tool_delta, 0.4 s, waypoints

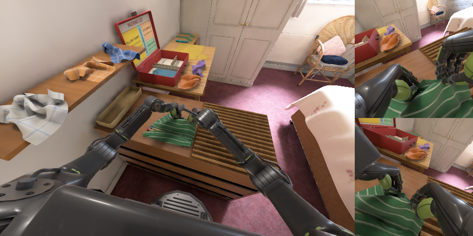R 65 529 418, -33 94 12, 31 -1 95, 0, tips 15 46 122, 20 58 126, 4 55 125, -12 51 122, -27 53 109. L 6 561 474, 35 93 -14, -40 1 -91, 0, tips 15 -48 122, 23 -54 125, 3 -52 124, -13 -49 122, -28 -50 109. Base. Head 12 50. Camera 1309, 0 77 64, 100 0 0

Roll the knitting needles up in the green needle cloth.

R499500501500499500501t503519491i500483493m501494497r500500500l500500500 L501501491498500499500t503482490i497513494m501505497r500499500l500500500 B500500500 E499500
